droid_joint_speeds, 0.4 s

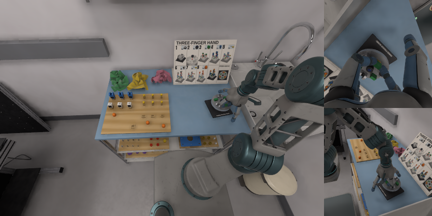R joints 71 -51 9 128 -6 33 -117, 441 -244 91, 18 3 -98, -18 98 0, 15, tips 0 -17 155, 98 0 156, 0 17 156, -98 0 156. Torso joints 591. Base. Head -2 57. Camera 11 161 730, 55 -2 -83, -3 -100 0

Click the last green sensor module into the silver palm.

[-0.01, 0.01, 0.07, 0.01, 0.01, -0.08, -0.01, 1.00, 0.000, 0.000, 0.000, 0.000, 0.000, 0.000, 0.000, 0.000, 0.000, 0.000, 0.000, 0.000, 0.000, 0.000, 0.000, 0.000, 0.00, 0.00]
